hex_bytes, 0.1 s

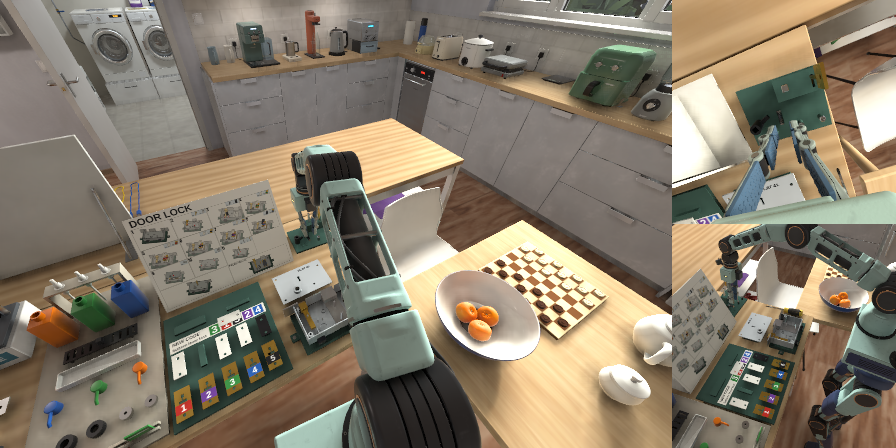R -98 704 711, -1 100 -1, 92 1 39, 22. Base. Camera 771, 0 69 73, 100 0 0

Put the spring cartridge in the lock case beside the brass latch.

801806805800800800D68800800800
